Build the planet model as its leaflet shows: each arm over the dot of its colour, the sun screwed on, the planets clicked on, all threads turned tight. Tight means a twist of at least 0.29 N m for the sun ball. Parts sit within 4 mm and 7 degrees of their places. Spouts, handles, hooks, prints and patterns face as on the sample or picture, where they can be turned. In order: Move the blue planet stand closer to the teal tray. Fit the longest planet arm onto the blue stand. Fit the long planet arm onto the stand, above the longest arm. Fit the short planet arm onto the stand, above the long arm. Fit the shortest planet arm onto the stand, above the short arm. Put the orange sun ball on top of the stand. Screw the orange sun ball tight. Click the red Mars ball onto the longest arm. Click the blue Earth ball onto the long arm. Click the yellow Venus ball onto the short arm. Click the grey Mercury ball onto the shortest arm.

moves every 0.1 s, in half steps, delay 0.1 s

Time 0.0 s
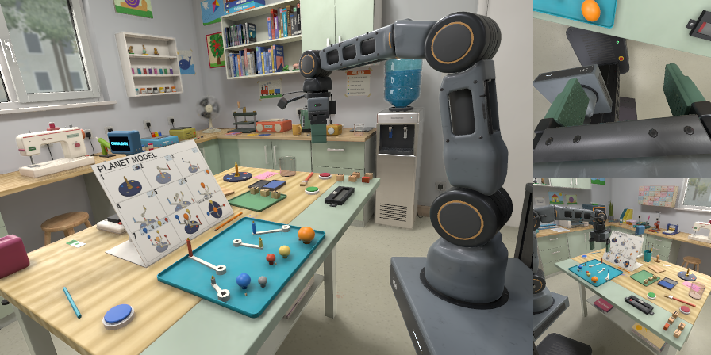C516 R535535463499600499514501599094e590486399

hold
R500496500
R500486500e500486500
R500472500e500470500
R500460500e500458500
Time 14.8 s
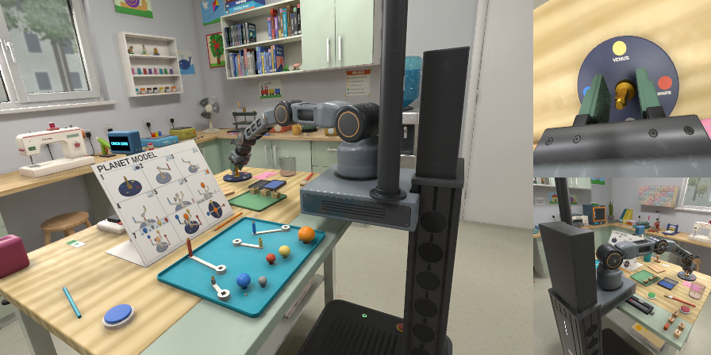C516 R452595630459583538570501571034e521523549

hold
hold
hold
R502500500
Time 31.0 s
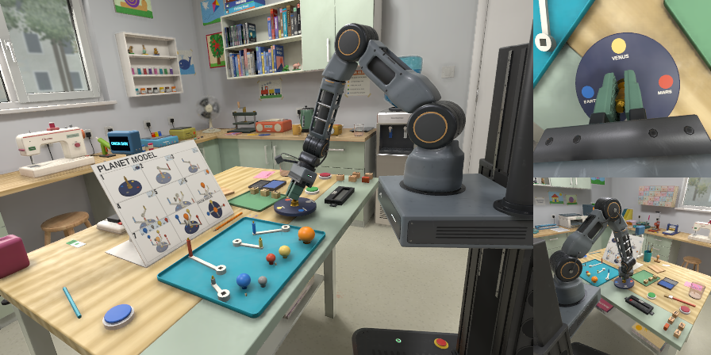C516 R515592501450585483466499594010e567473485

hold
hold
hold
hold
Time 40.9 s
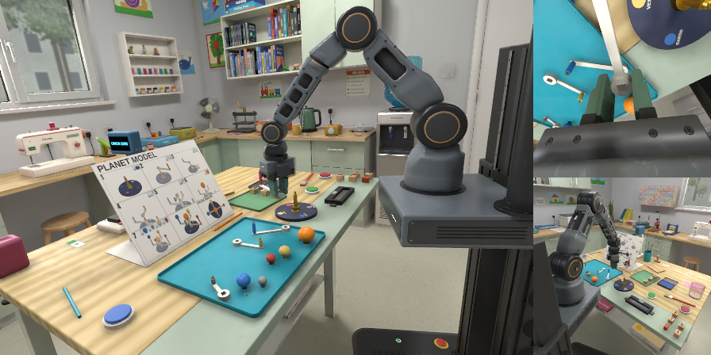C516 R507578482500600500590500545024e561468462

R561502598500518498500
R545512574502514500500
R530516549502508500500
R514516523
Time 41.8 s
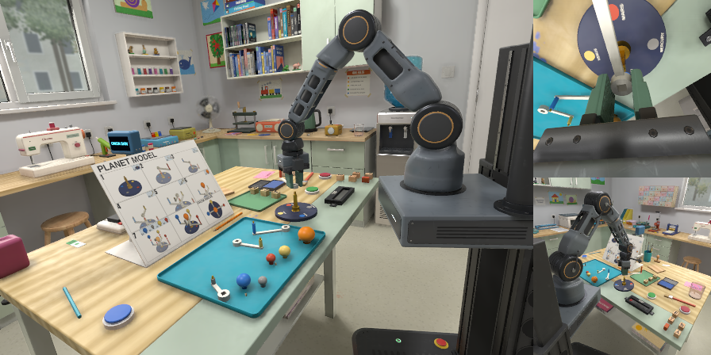C516 R519581502500600500594500534024e566467473

R500516500
R500520500
R500522500
R500524500
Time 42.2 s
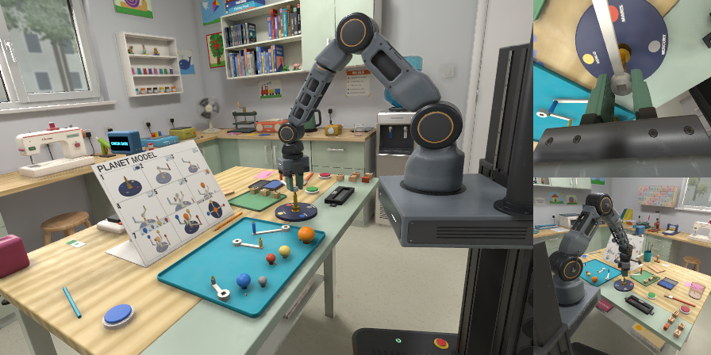C516 R519584502500600500594500533024e565468474

R500524500
R500526500
R500530500
R500530500
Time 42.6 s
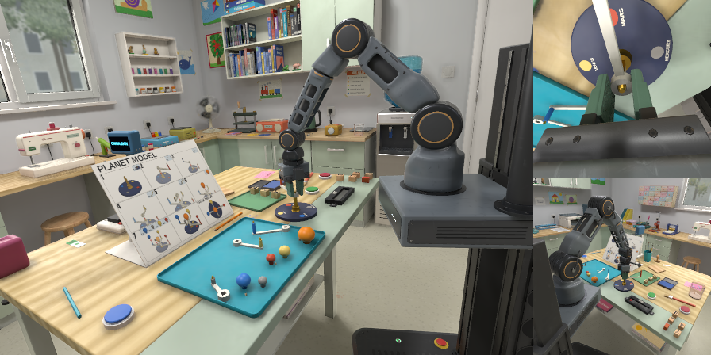C516 R519591502500600500595500533024e561472476

R500530500
R500530500
R500530500
R500522500
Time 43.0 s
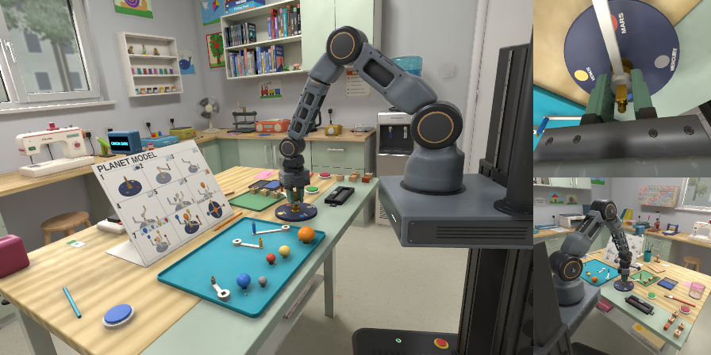C516 R519596502500600500595500533024e559475478

R500512500
R500506500
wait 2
R500500500500500500513
hold
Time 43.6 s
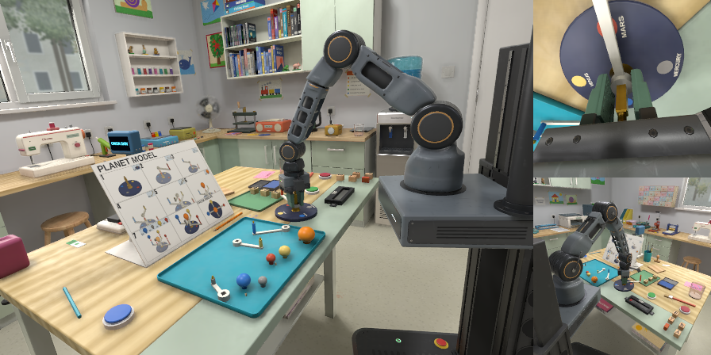C516 R519599502500600500595500533024e557477479

hold
hold
hold
hold
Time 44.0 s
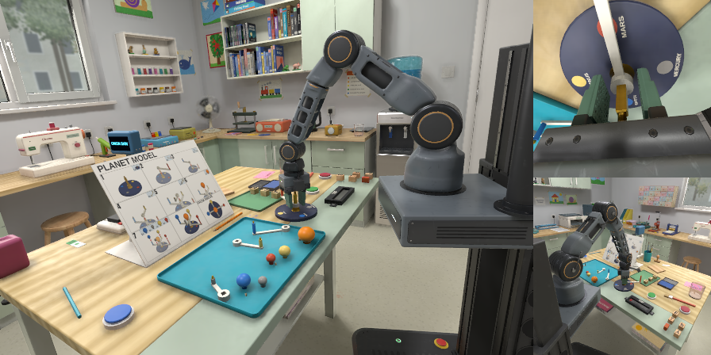C516 R519599502500600500595500533037e557477479

R500486500
R500460500
R499436492500506500505
R492422475500518500500
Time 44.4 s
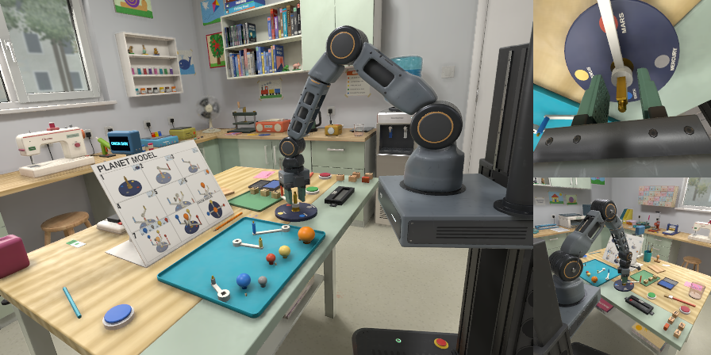C516 R519592501500600500595500531037e561473476

R482440450500534500500
R473480425500552500500
R468514409498566500500
R467532403498570500500
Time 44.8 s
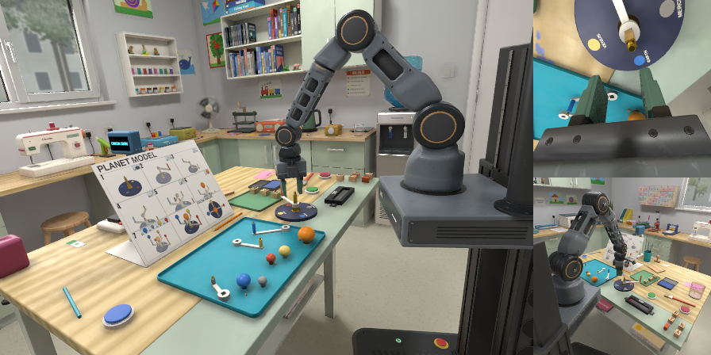C516 R514585487500600500600500498042e561468467

R468538405498568500500
R470542411500564500500
R474540427500552502500
R482536450500536502500
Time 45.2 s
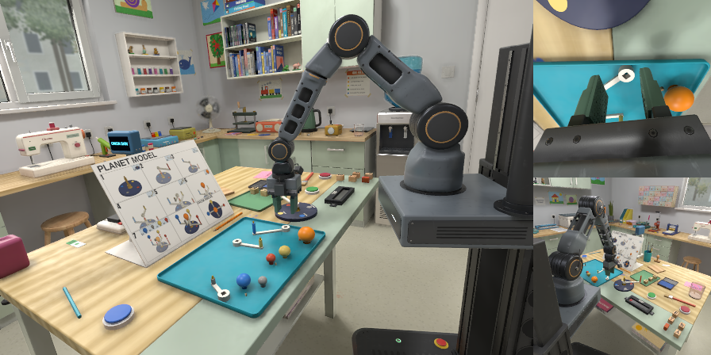C516 R508594469501600500589500455042e554473459

R488526473498522502500
R495516488
hold
R500502500500500500500
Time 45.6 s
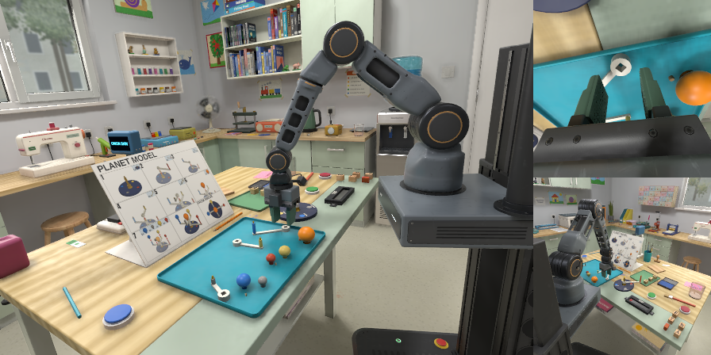C516 R507597465500600499584500446042e551476458

hold
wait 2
R500512500
R500526500
R500530500
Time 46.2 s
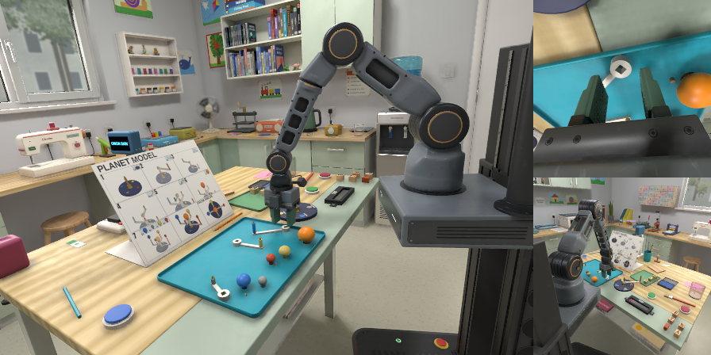C516 R507599466500600500584500446042e550476458

R502524500
R502514500
hold
hold
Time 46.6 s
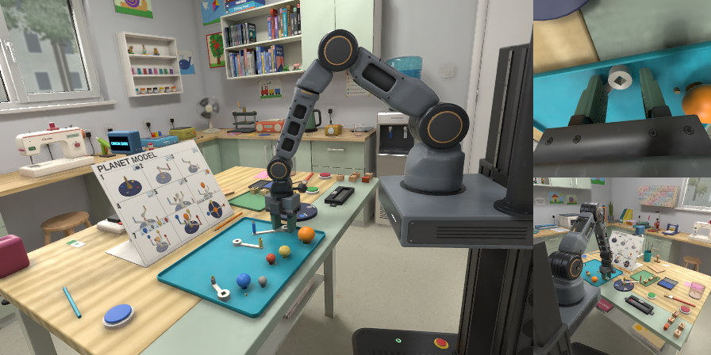C516 R507604466500600500584500446042e547480459

R500500500500500500460
R500500500500500500460
R500500500500500500460
R500500500500500500462
hold
